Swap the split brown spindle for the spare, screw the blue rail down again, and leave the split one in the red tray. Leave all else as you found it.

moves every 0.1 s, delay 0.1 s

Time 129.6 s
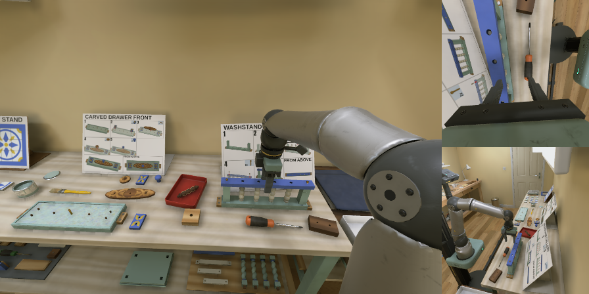C531 R537611363500600501495501400055e545530275

R481525480500503500500
R488530488500502500500
R495527495
R498520499
R500511500
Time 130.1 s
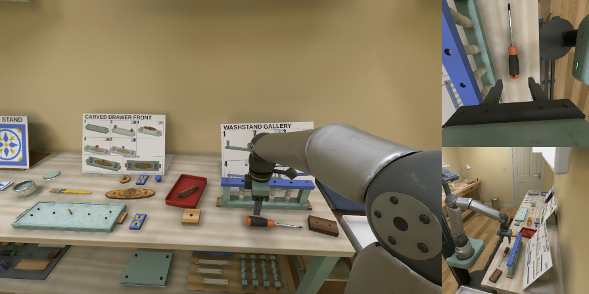C531 R529624353500600500490500400055e541529271

hold
hold
R500500500
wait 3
R500508501
R500517502
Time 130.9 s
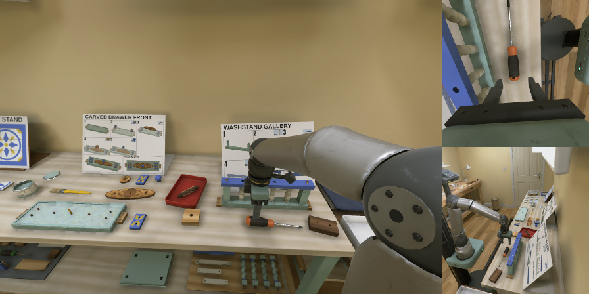C531 R529627353500600500490500400055e542529272

R499526502500501500500
R499531502
R500530501e511506518
R500525501
R500518500
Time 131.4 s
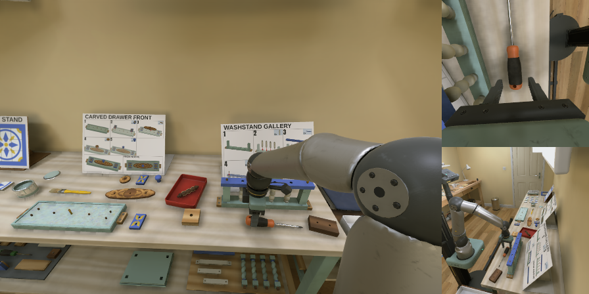C531 R528640354500600500489500401055e546532280

R500513500
hold
R500502500
hold
R499501500500500500460
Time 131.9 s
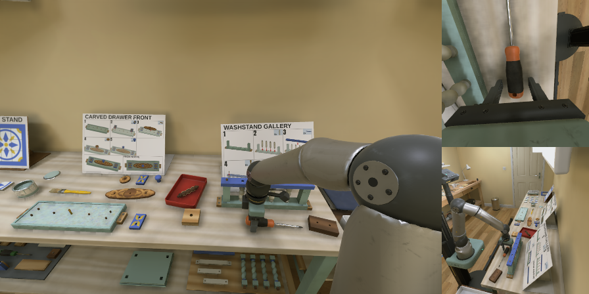C531 R528646354500600500489500401055e548533284

R500501500500500500460
R500500500500500500462
hold
R500500500
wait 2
R500490500500500503506
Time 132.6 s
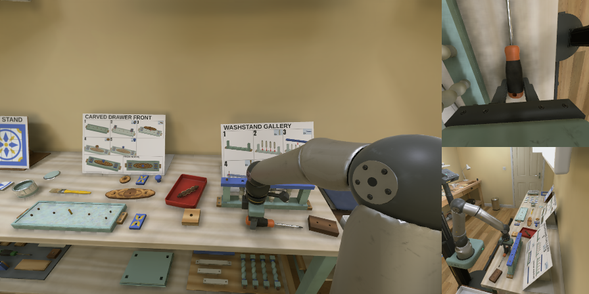C531 R528647354500600500489500401032e548533284

R499479500501500507500
R496466500502500513500
R493458500502500519500
R492457499502500523500
R492461499502500526500
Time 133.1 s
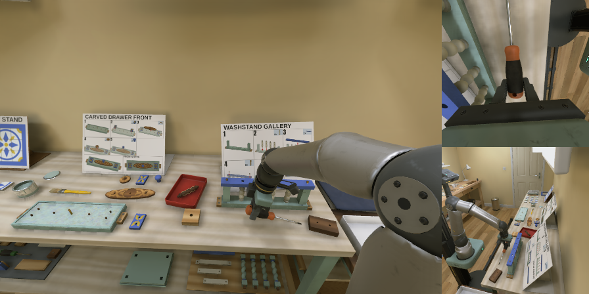C531 R526631354477597503489500401033e546530274

R495463500502499527500
R499465499502499528500
R502468498503500528500
R505470498503500528500
R509473498503500527500
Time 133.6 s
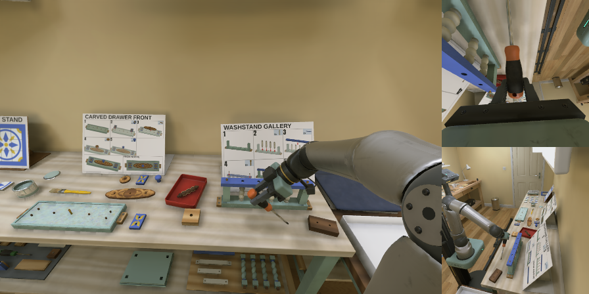C531 R525611353432573507489500401033e548529269

R512476498502500527500e527505507
R515479497502500527500
R517483497503500527500
R517489497503500527500
R517495497502500525500
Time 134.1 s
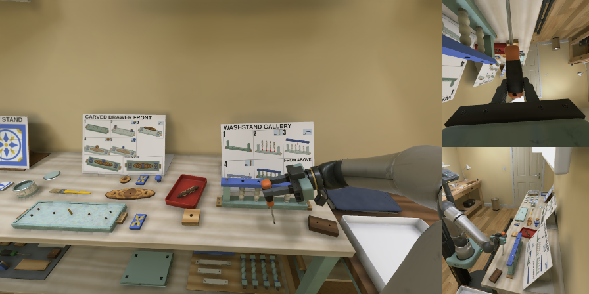C531 R534600351404525511489500401033e566534274

R513503497502500518500
R507509498501500510500
R503512499500499505500
R501512500
R500508500500500500500
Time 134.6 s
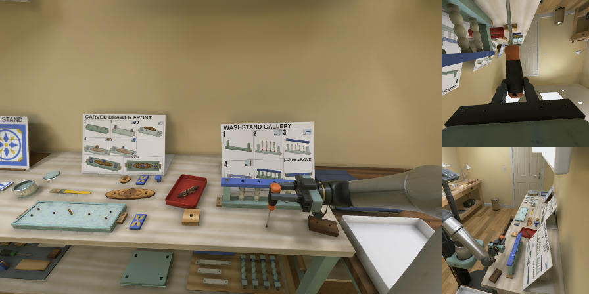C531 R538603350401505510490500401033e577540278

hold
hold
hold
R501507501499501492500
R501508501498501485500
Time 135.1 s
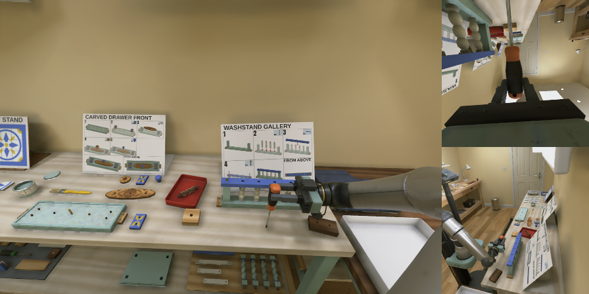C531 R538603351401505510490500401033e579541279

R500508500498500481506
R501509500498500479500
R501508500498500477500
R501508500498500474500
R502508501498500473500
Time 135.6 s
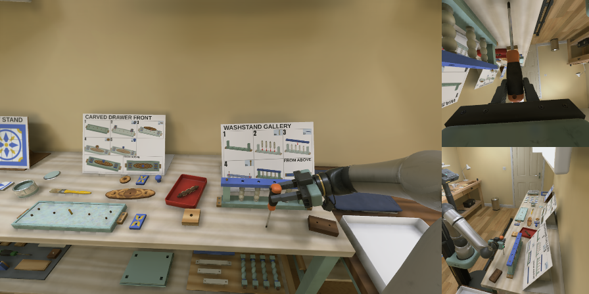C531 R538606350409540509490500401033e566534275

R503507501498500472500
R503507501497501471500
R502507500498501471500
R503507499498500471500
R504506500497500472500
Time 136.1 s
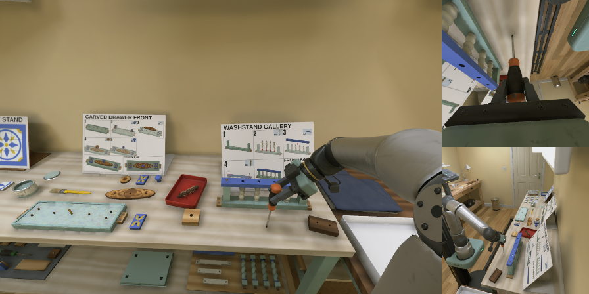C531 R539608350439579506489500401033e549529268

R504505501498500473500
R503505500498500474500
R503504500498501476506
R503504500499500478500
R503503500499500481506
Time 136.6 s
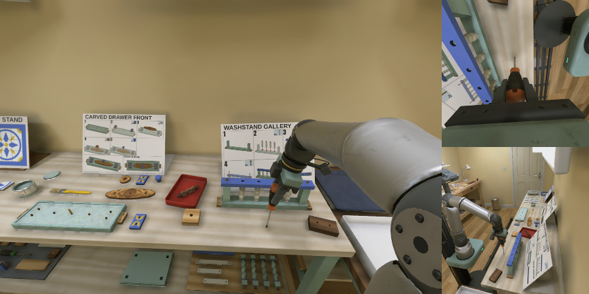C531 R541610350481598502489500401032e540528263

R502503501499500484500
R502503501499500490500
hold
hold
R499497501501486499490
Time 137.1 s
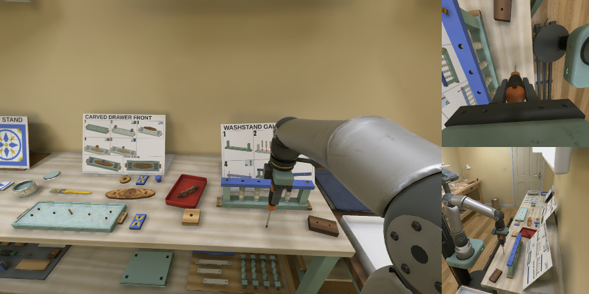C531 R541610350499600500490499401032e539528263

R497490503501471499500
R495484504500459499500
R495481505500451500500
R494477506500447500500
R492473506500446500500
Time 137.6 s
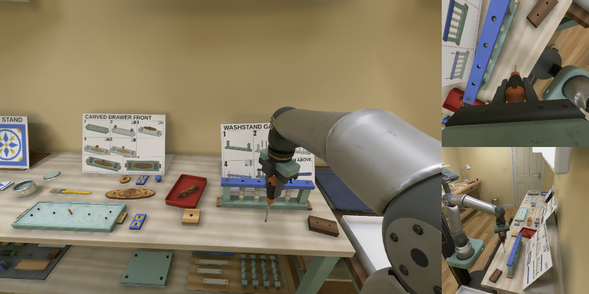C531 R539603352500600500556500417031e538528263

R491471507500446500500
R491471507500446500500
R491472506500446500500
R490472507500446500500
R487474508500446500500e510502511
